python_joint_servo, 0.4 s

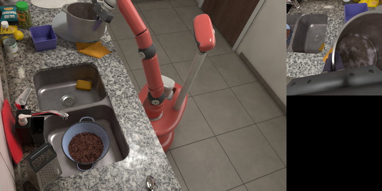R joints 75 15 -31 34 44 113 130, 156 -430 1059, 47 -30 -83, -49 -87 3, 8. Torso joints 193. Camera 1219 127 2029, -62 -11 -78, -38 91 17
arm.servo_j([1.304, 0.267, -0.541, 0.597, 0.762, 1.965, 2.263])
arm.gripper.move(0.008)
torso.move(0.193)

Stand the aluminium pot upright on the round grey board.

arm.servo_j([1.372, 0.340, -0.595, 0.599, 0.669, 1.871, 2.057])
arm.gripper.move(0.000)
